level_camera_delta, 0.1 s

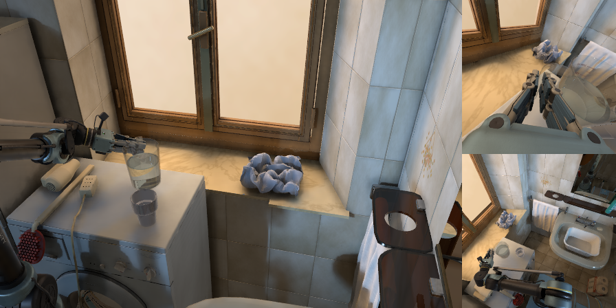R -339 748 1198, 88 41 26, 30 -5 -95, 10. Camera 880, -1 55 84, 100 1 0

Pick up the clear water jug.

R498498489504505501490
